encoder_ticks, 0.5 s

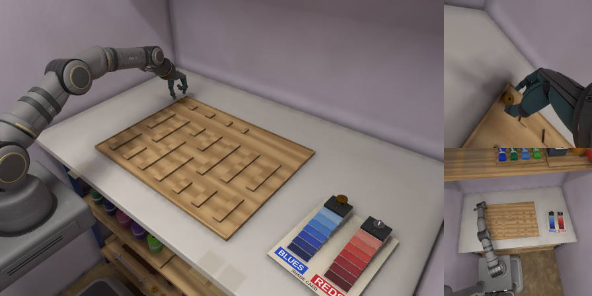R joints -17 64 -10 44 0 36 15, 708 136 48, 0 0 -100, 100 0 0, 23, tips 12 14 104, 13 64 105, 5 36 62. Torso joints 514. Base. Camera -21 -725 651, 59 53 -62, 65 -76 -4
1855,2779,1930,2550,2050,2456,2223,23,12,14,104,13,64,105,5,36,62,514,0,0,2048

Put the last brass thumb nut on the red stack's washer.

1855,2791,1930,2541,2050,2453,2225,23,12,14,104,13,63,105,5,36,62,514,0,0,2048
